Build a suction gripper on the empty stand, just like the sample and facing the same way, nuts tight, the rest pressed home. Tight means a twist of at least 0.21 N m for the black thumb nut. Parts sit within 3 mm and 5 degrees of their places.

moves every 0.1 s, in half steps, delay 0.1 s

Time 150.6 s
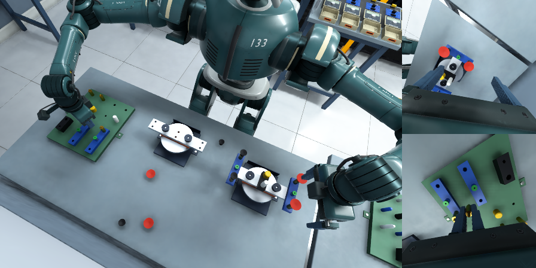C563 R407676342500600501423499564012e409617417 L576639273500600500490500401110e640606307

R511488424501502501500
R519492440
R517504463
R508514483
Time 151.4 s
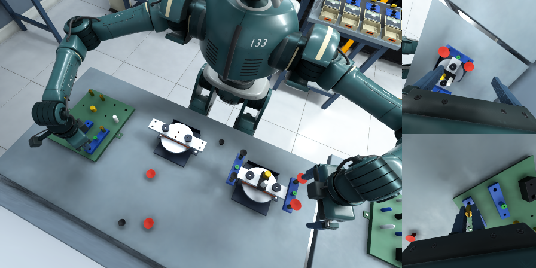C563 R409677323499600501424498565012e412620398 L576639273500600500490500401110e640606307

hold
R499500501
hold
hold
hold
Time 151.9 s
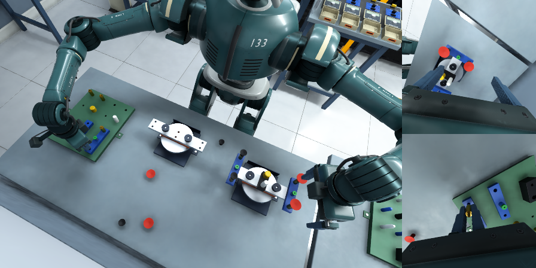C563 R409677323499600501424498565012e412620398 L576639273500600500490500401110e640606307

R501502501
R501508501497500500500
R500510500
R500510500
R500510500
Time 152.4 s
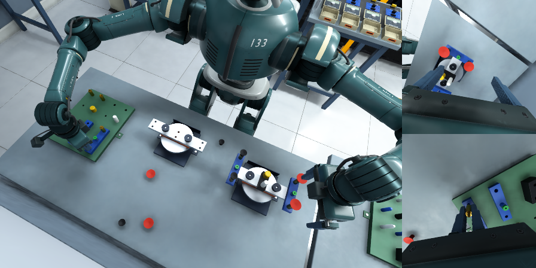C563 R409678323499600500424499565012e411621399 L576639273500600500490500401110e640606307

R500512500
R500512500
R500512500
R500510500
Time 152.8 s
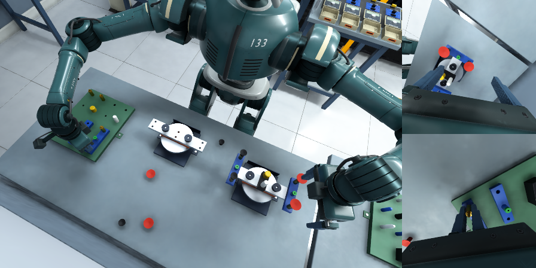C563 R409681323499600500424499565012e412621399 L576639273500600500490500401110e640606307

R500512500
R500518500
R501522501
R501524501
